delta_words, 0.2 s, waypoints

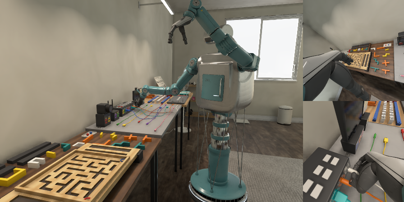R -161 408 1927, -61 76 -21, 24 44 87, 0, tips 15 41 105, 18 61 107, 6 45 63. L 149 -131 1149, 0 100 0, 83 0 56, 96, tips 15 12 123, 21 -106 124, 4 -106 125. Base. Camera 436, 0 18 98, 100 0 0

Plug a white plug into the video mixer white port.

R left 6 up 5 away 2 tipleft 1t506522483i505477483m500500500 L left 1 B500500500
